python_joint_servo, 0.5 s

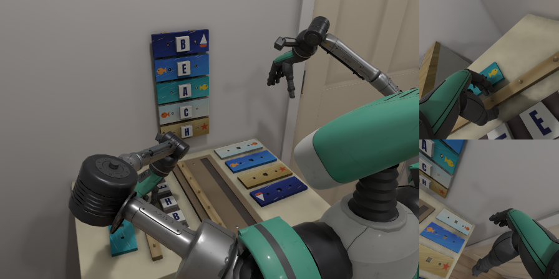R joints 114 40 -68 84 -106 97 -139, 571 -179 1234, 0 0 -100, 100 0 0, 96, tips 15 -12 123, 21 106 124, 4 106 125, -13 107 122, -28 104 102. L joints 130 45 -131 102 84 -96 135, 505 312 971, -1 -1 -100, -6 -100 1, 32, tips 15 -23 124, 24 -70 125, 6 -70 125, -10 -40 66, -21 -39 60. Torso joints 244. Base. Camera -214 417 1617, 79 -35 -51, -41 -91 0
right.servo_j([1.992, 0.691, -1.186, 1.475, -1.853, 1.696, -2.428])
right.gripper.move(0.096)
right.move_thumb(0.015, -0.012, 0.123)
right.move_index(0.021, 0.106, 0.124)
right.move_middle(0.004, 0.106, 0.125)
right.move_ring(-0.013, 0.107, 0.122)
right.move_little(-0.028, 0.104, 0.102)
left.servo_j([2.272, 0.782, -2.290, 1.772, 1.464, -1.673, 2.349])
left.gripper.move(0.032)
left.move_thumb(0.015, -0.023, 0.124)
left.move_index(0.024, -0.070, 0.125)
left.move_middle(0.006, -0.070, 0.125)
left.move_ring(-0.010, -0.040, 0.066)
left.move_little(-0.021, -0.039, 0.060)
torso.move(0.244)
base.move(0.000, 0.000, 0.000)

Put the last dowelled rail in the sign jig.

left.servo_j([2.260, 0.780, -2.291, 1.771, 1.457, -1.665, 2.356])
left.gripper.move(0.008)
left.move_thumb(0.015, -0.025, 0.124)
left.move_index(0.024, -0.060, 0.125)
left.move_middle(0.006, -0.060, 0.125)
left.move_ring(-0.010, -0.040, 0.065)
